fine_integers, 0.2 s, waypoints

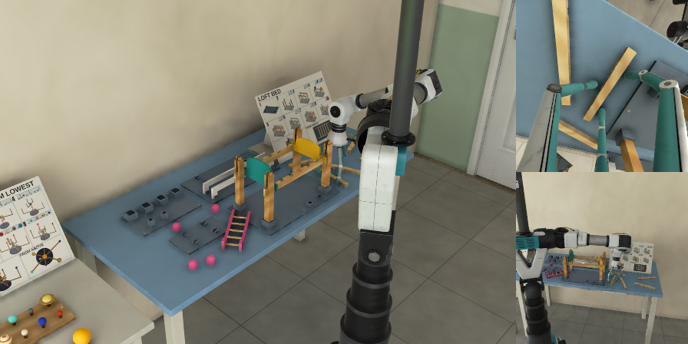R 217 -670 5, 3 4 -100, 58 81 5, 73, tips 0 -17 200, 49 28 199, -49 28 200. Base. Camera -20 1441 1296, 22 -83 -52, -97 -25 0
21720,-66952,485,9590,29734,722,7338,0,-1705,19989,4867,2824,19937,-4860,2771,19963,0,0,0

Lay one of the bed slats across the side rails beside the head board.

21724,-66952,348,9587,29734,757,5434,0,-727,19670,3967,2324,19937,-3960,2271,19963,9,11,0
